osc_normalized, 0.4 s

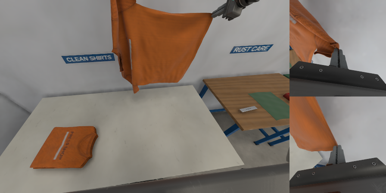R 751 -435 722, 83 15 -53, 55 -25 80, 2. L 747 54 871, 83 -29 -47, 53 18 83, 3. Base. Head -6 48. Camera 130 -8 827, 67 -7 -74, -10 -99 0

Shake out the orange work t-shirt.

[0.000, 0.000, 0.000, 0.000, 0.000, 0.000, 1.00, 0.000, 0.000, 0.000, 0.000, 0.000, 0.000, 0.94, 0.000, 0.000, 0.000, 0.000, 0.000]
